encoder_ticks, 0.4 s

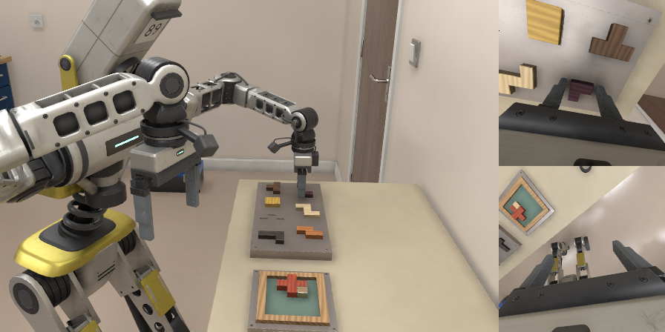R joints 125 50 -95 109 -61 103 -119, 370 -201 273, 0 0 -100, 0 -100 0, 110. L joints 64 92 -72 109 -92 81 -140, 339 457 40, 0 0 -100, -39 92 0, 55. Torso joints 358. Base. Camera 779 -732 620, -42 83 -37, 89 46 0
3469,2615,964,3287,1349,3218,698,110,2771,3093,1224,3284,999,2973,456,55,358,0,0,2048

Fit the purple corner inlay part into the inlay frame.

3469,2615,964,3287,1349,3217,698,110,2774,3094,1228,3285,1001,2979,456,32,358,0,0,2048
